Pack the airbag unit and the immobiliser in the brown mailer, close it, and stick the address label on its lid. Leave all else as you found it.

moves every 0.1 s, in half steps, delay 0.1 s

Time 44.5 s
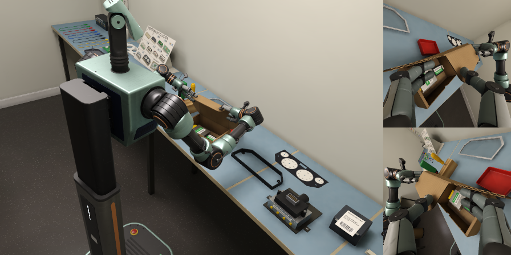C536 R556722594456544578574567504053t500464645i512533647m488535646e526712493 L515721631582544463503433426050t500534645i512468646m488466647e417712592

R506484485498502504500t500506499i500496499m500496499 L485484503496498503500m500501500
R515466472494502503500t500512498i500491499m500491499 L470468509494496503500t500495500i500502500m500503500
R527460460491498495500t500518496i500487497m500487498 L458460521503500508500t500487497i500510498m500508498
R538458457490494484500 L452458532514506512500t500480494i500516496m500514497
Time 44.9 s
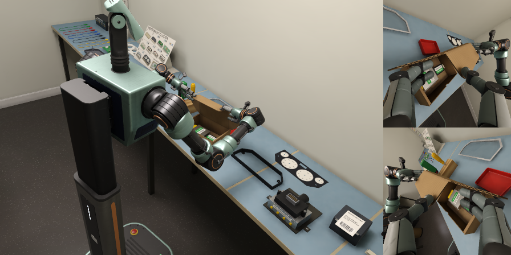C536 R557719591456545578574567504047t500466645i512530646m488532646e528712490 L512719632582545464504433426052t500536646i512466647m488467647e414712593

R539460477490486468500t500514497i500489498m500489498 L473458535530514516500t500478493i500519496m500517496
R535458502487480455500t500495503i500504502m500503502 L498460535542520519500t500485496m500513498
R526464516488482458500t500491504i500507503 L512466529540518518500t500510505i500494503m500495503
R517472515490486468500 L512472520533514515500t500515506
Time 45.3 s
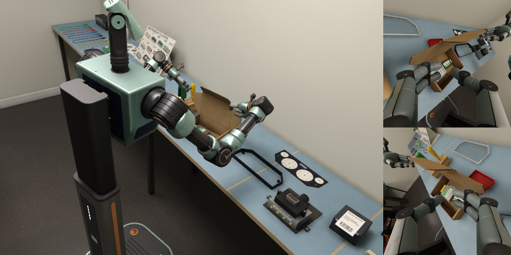C536 R565711586461560569587550506020t500482642i512519644m488520644e536705493 L506711640573560468503450413013t500513640i512484643m488483643e417706601

R505486507494492481500 L505484507519508507500
R498492499 L498492499
R496496495 Lm500498500
hold
